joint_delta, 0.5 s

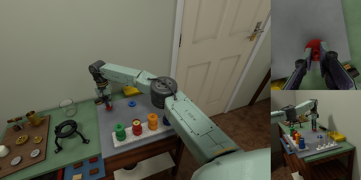R joints -15 96 -94 46 -83 91 -120, 774 419 61, 0 0 -100, 0 100 0, 15. Torso joints 582. Base. Camera 184 201 596, 80 6 -60, 1 -100 -8

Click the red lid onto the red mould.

R673556548813544523645494 B500500500
